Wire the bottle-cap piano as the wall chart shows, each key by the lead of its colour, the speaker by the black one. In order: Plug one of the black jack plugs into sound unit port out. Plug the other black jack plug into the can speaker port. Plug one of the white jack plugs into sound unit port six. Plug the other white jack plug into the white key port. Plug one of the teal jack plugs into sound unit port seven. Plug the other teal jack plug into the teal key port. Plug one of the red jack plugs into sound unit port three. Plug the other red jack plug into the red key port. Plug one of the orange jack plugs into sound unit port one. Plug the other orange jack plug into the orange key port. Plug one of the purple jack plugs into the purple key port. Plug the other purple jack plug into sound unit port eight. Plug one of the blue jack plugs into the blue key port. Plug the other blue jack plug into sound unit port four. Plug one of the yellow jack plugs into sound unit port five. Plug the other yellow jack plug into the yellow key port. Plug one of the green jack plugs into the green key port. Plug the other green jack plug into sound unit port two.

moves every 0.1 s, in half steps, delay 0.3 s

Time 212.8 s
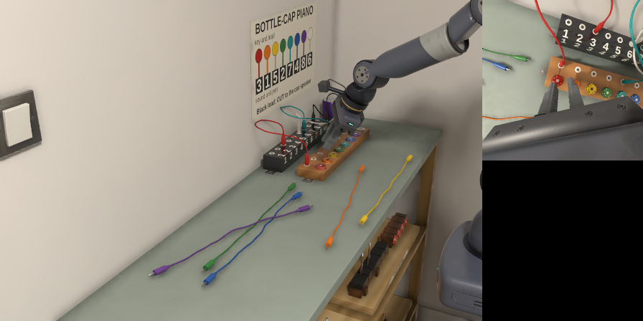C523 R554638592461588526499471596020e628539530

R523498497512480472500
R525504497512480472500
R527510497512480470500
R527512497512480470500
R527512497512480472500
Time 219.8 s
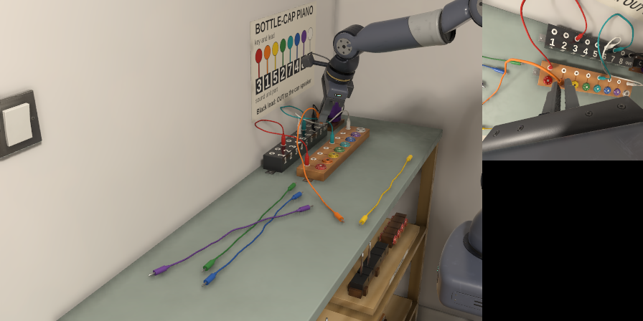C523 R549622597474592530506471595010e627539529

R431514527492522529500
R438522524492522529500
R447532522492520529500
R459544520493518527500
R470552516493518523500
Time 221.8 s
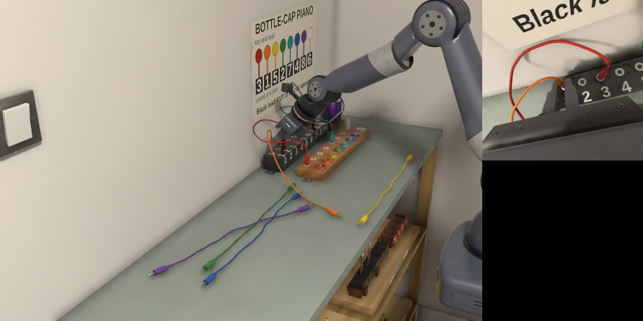C523 R519645608444577532550500586010e606551546

hold
R502510500
R502516500
R502524500
R502530500
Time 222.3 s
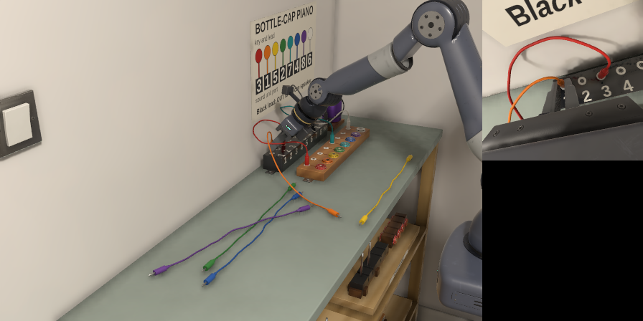C523 R519646608444576532550500586010e605551547

R502528500
R502520498
R502510498
R502500498
hold
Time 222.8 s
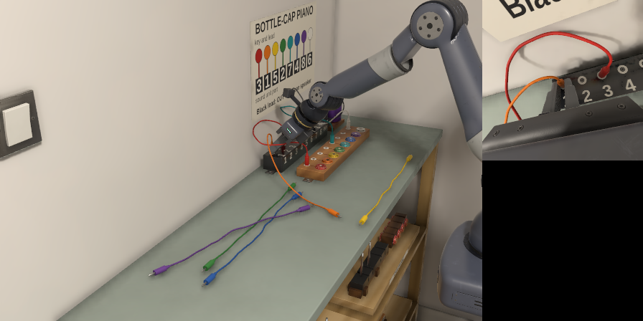C523 R519648608443575533550500586010e604552547

R502498500
hold
hold
R502498498500500500510
hold
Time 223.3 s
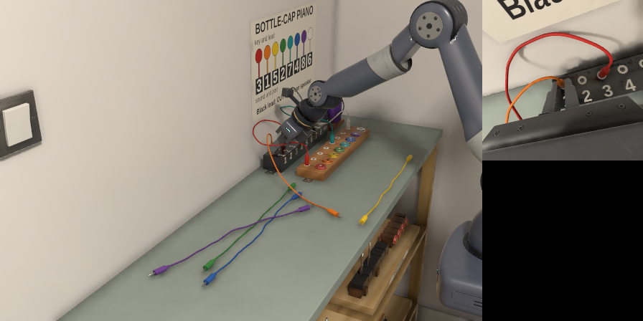C523 R519648608444577532550500587010e605552547

hold
hold
hold
hold
R516470491
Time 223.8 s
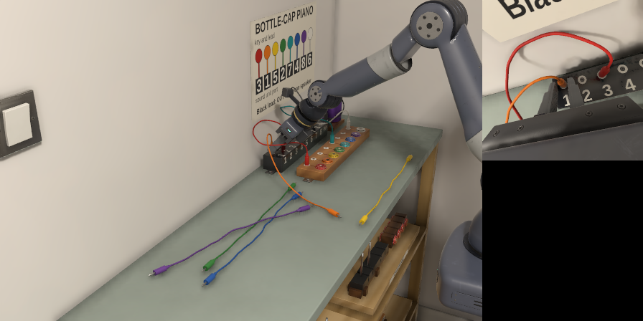C523 R519648608444577532550500587020e605552547

R530438484
R537420481496500497500
R532420482491502492500
R533424480488504487500
R539436477483506482500
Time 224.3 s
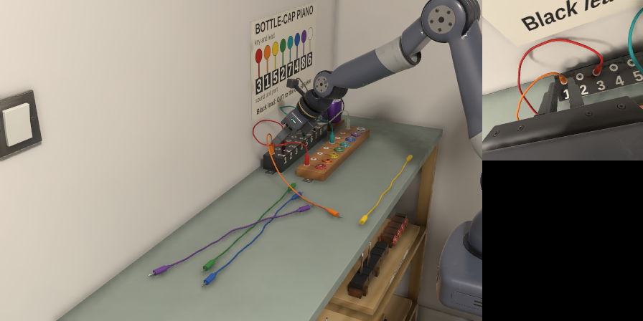C523 R523639606445577532550500587020e609548544

R551450471478508477500
R558464465475508473500
R565472460473508472500
R572478457473510472500
R572482455473510472500
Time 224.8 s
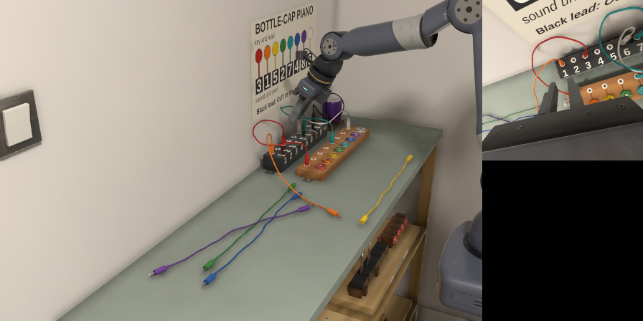C523 R535622599459589522555505584020e619542536

R565488452473508472500
R548496446473508472500
R528506442473508472500
R507520436471508470500
R491530431471508472500
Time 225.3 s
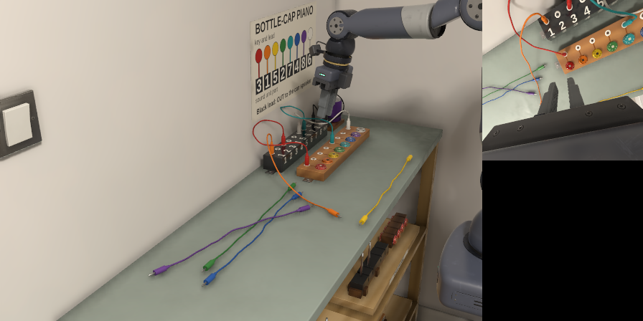C523 R552617587484599501563509577020e624541533

R482536429473508472500
R480534429475508473500
R479534431473508472500
R479536433473510474500
R482542437473510474500
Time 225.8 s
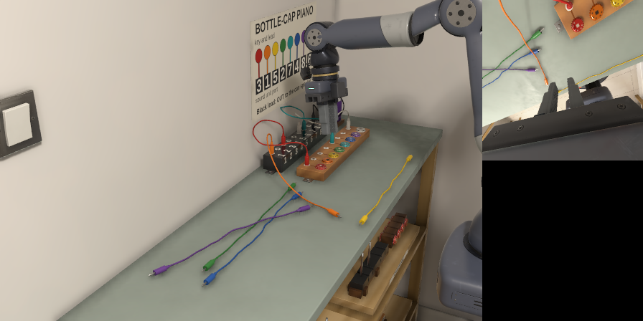C523 R552623569511597477571509570020e615544536

R486548446475508474500
R491556455475508474500
R493560462473508474500
R493564466473508474500
R494562470477508475500
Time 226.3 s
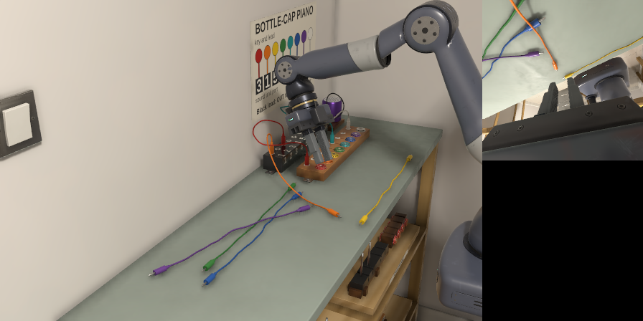C523 R547635552532582453578505562020e599553541

R498538481485506485500
hold
hold
hold
R502500500
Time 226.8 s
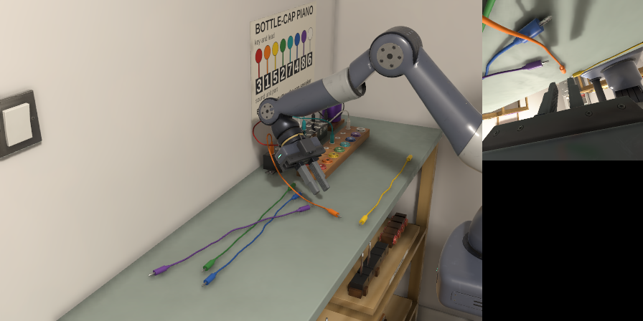C523 R546649545543564436583500556020e584567548

R508508491
R519522477
R526530471
R524532472
R518528479
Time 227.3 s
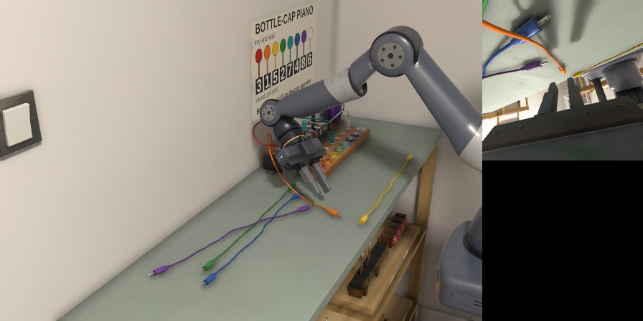C523 R547651544543564436583500556020e584567548

R514526482
R511518488
hold
hold
R500498500500500500480
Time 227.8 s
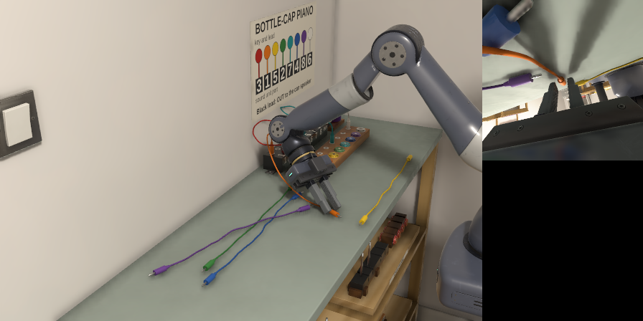C523 R552659537543564436583500556020e584566546

hold
R502500500
hold
hold
hold
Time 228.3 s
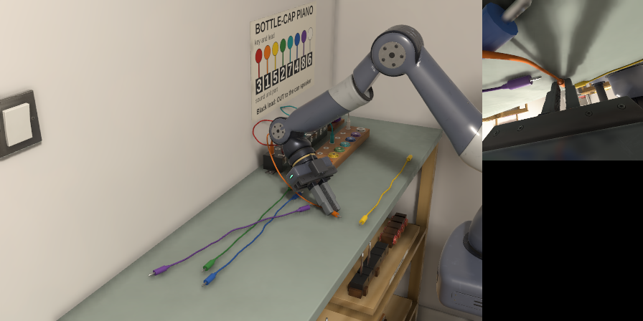C523 R552659537543564436583500556011e584566546

R504480511507498507500
R506460522514496513500
R506454530519494518500
R507458538520492522500
R509464547522492525500
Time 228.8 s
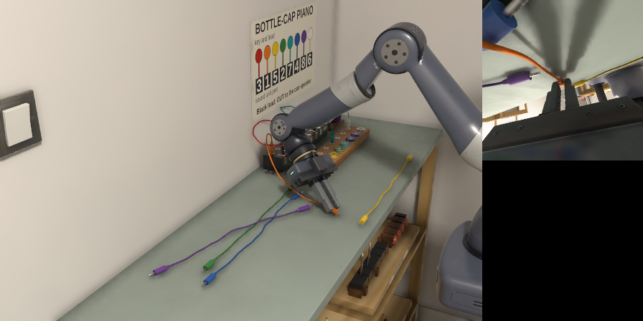C523 R552656539541568439582501557010e585564546

R510468551523492525500
R509472555525492526500
R509474557525492526500
R509478559525492526500
R508478561525492526500
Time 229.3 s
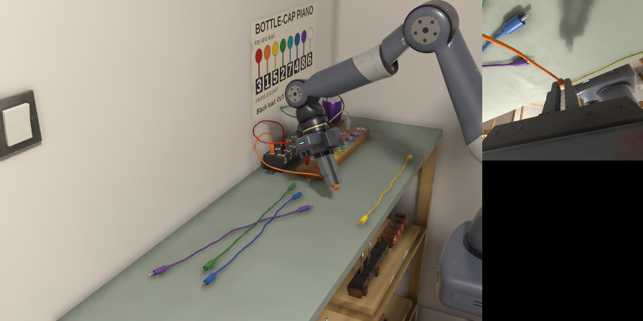C523 R554646551527586457577507563010e599553541

R510476559525492526500
R510474561525492526500
R509476559523492525500
R507476558523492525500
R508476561525492526500
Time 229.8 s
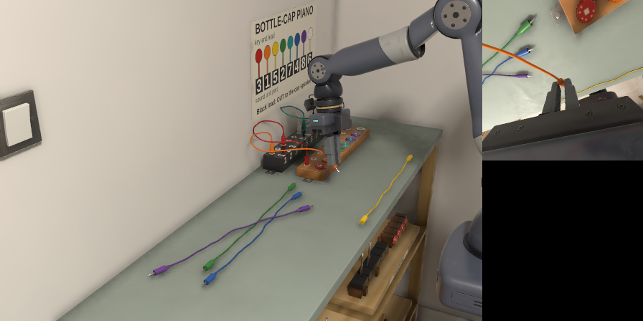C523 R556640567506598480570510571010e612545537

R506478560525492526500
R502484560525492526500
R498492561525492527500
R492502562525494527500
R486510560525494526500
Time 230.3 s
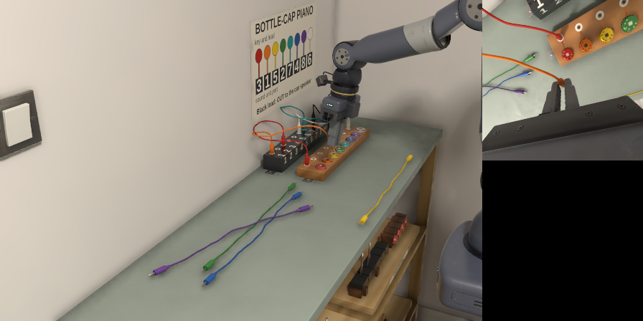C523 R557634584483598502562510578010e624541533

R482516558525492526500
R479520553523492525500
R479526543522492525500
R481534533520494522500
R483540521515496515500
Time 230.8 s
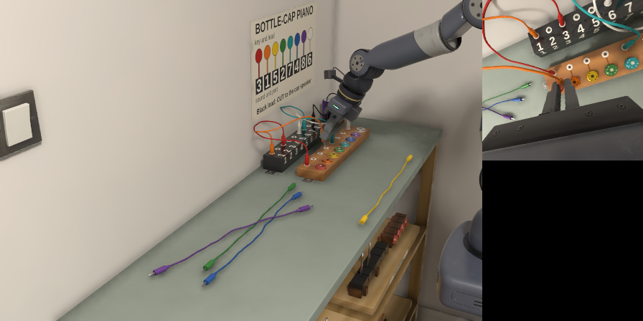C523 R553636600458588521554505584010e626540534

R489542512510498510500
R495528503
hold
hold
hold
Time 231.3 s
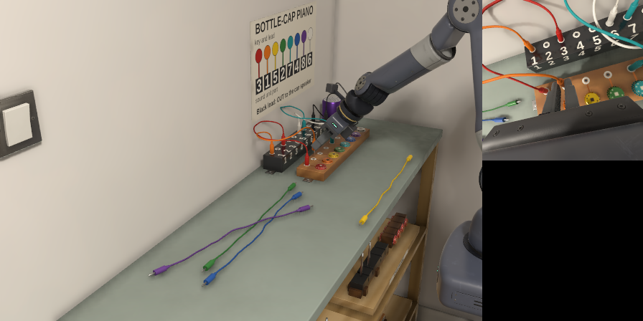C523 R548646607444577531550501586010e622543541

hold
R500504500
R500508500
R500512500
R502516500
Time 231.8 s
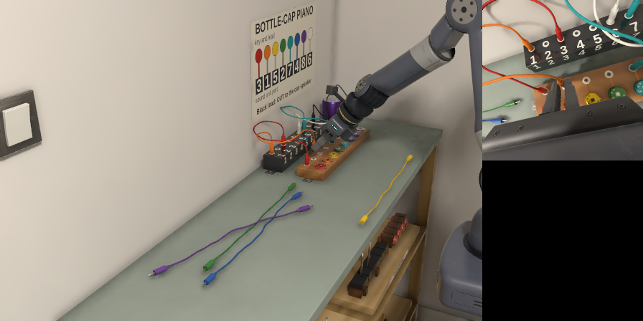C523 R548647607444577531550501586010e621544542

R502522500
R502526500
R502530500
R502530500
R502526500
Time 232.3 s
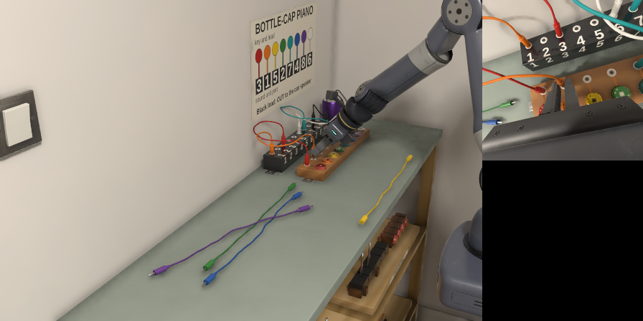C523 R548651607444577531550502587010e620545544

R502518500
R502510500
R500500500
R502498500
hold
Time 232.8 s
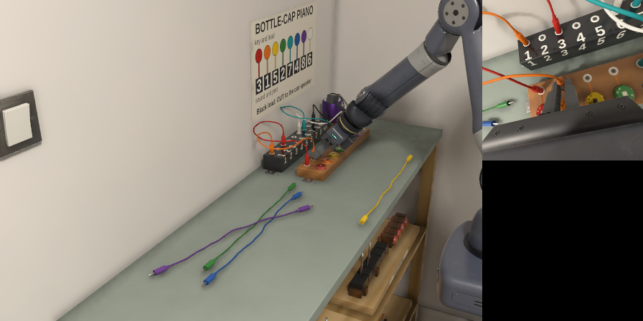C523 R548652607443576532550502587010e618546545

R502498500
hold
R502498500500500500510
hold
hold
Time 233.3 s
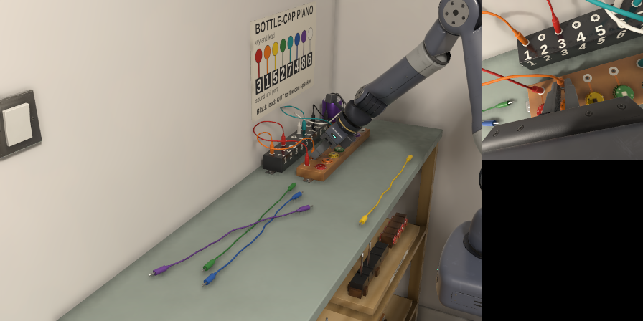C523 R548652607444577531550502587010e619546545

hold
hold
hold
R516474489501496496500
R533452480502494492500
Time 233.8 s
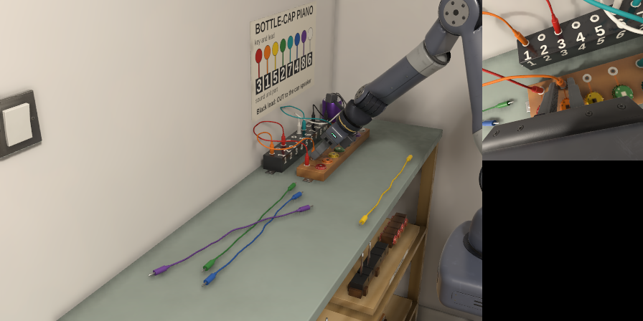C523 R548652607444577531550502587020e619545545

R537442477501490484500
R535446478501486476500
R529450479502484472500
R523456476502482468500
R512470470503482466500
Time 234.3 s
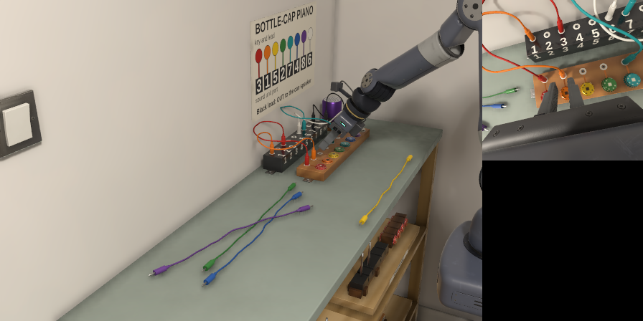C523 R554642603449581528544496590020e625542538

R498484461505480466500
R485496452505480466500
R476504448502482468500
R472510445502482468500
R473510443502480468500
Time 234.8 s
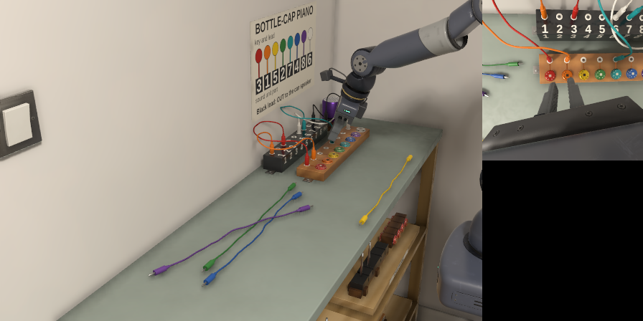C523 R558634595471592525525482595020e629539530

R473510443503480466500
R474508446502480468500
R472508445500480467500
R472508445502482468500
R474508446502482468500
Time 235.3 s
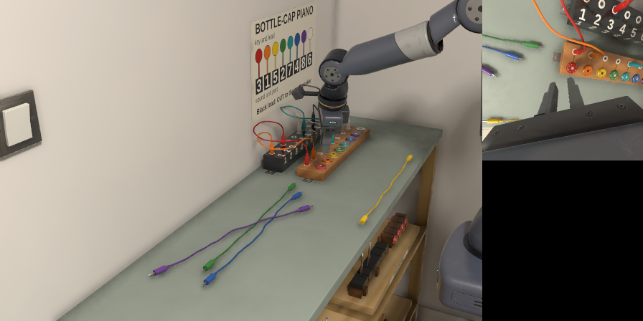C523 R550637579497597526500474597020e620541529

R474508446502480468500
R472508445502480468500
R472506447502482468500
R472506445503482466500
R474508448503480466500
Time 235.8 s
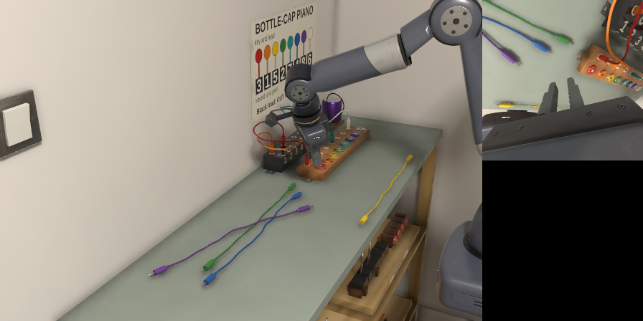C523 R543639564522593530474476593020e605546527

R475512450502480468500
R475516452502482468500
R475524452502482468500
R476528456502480468500
R478530457502480468500
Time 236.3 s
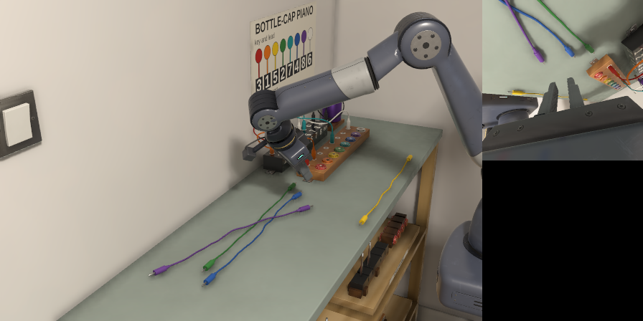C523 R536641549543581539451485586020e588556521

R479528461502482470500
R488516477502490482500
R497506493
R502500500500500500500
hold
